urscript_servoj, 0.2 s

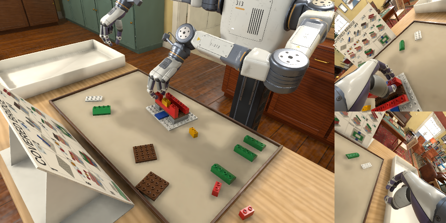R joints 92 80 -85 116 65 -73 52, 520 -393 181, -1 -1 -100, 98 -22 0, 17, tips 15 30 124, 24 63 125, 7 63 125, -10 40 66, -21 39 60. L joints 76 12 -84 99 39 -86 78, 547 -68 82, 2 -1 -100, -99 12 -2, 20, tips 15 -30 124, 24 -64 125, 7 -65 125, -10 -43 56, -22 -42 51. Torso joints 652. Base. Camera 1029 460 519, -57 -57 -59, -72 69 3
servoj([1.6124, 1.3963, -1.4781, 2.0297, 1.1385, -1.2758, 0.9042]) # right
rq_move(209) # right
set_thumb([0.015, 0.030, 0.124]) # right
set_index([0.024, 0.063, 0.125]) # right
set_middle([0.007, 0.063, 0.125]) # right
set_ring([-0.010, 0.040, 0.066]) # right
set_little([-0.021, 0.039, 0.060]) # right
servoj([1.3204, 0.2147, -1.4660, 1.7272, 0.6867, -1.5082, 1.3687]) # left
rq_move(203) # left
set_thumb([0.015, -0.030, 0.124]) # left
set_index([0.024, -0.064, 0.125]) # left
set_middle([0.007, -0.065, 0.125]) # left
set_ring([-0.010, -0.043, 0.056]) # left
set_little([-0.022, -0.042, 0.051]) # left
set_torso([0.652])
set_base([0.000, 0.000, 0.0000])

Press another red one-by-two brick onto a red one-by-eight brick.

set_middle([0.007, 0.063, 0.126]) # right
set_ring([-0.010, 0.041, 0.065]) # right
servoj([1.3422, 0.2165, -1.4422, 1.7380, 0.7121, -1.5316, 1.3575]) # left
rq_move(180) # left
set_thumb([0.015, -0.026, 0.124]) # left
set_index([0.024, -0.068, 0.125]) # left
set_middle([0.007, -0.068, 0.125]) # left
set_ring([-0.010, -0.042, 0.061]) # left
set_little([-0.022, -0.041, 0.055]) # left
